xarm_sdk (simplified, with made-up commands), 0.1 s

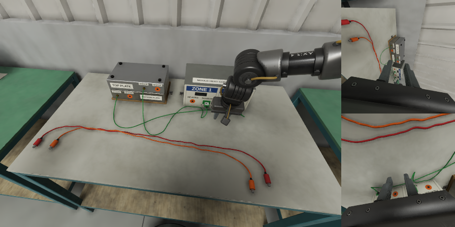R 581 -190 106, 27 -1 -96, 8 100 1, 32. L 374 549 292, 85 -38 -36, 27 -27 92, 32. Base. Head 3 48. Camera 129 4 619, 67 3 -74, 5 -100 0
right.set_servo_cartesian([581.3, -190.3, 106.2, 179.1, 15.4, 175.0])
right.set_gripper_position(245)
left.set_servo_cartesian([374.3, 549.2, 291.5, 111.5, -7.4, 63.2])
left.set_gripper_position(250)
base.move(0.0, 0.0, 0.0)
head.move(2.8, 48.0)

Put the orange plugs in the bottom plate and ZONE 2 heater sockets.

right.set_servo_cartesian([550.7, -203.8, 105.3, 179.1, 12.4, 174.5])
left.set_servo_cartesian([395.8, 548.3, 267.0, 115.0, 5.6, 68.7])
left.set_gripper_position(253)
base.move(0.1, 0.0, 0.0)
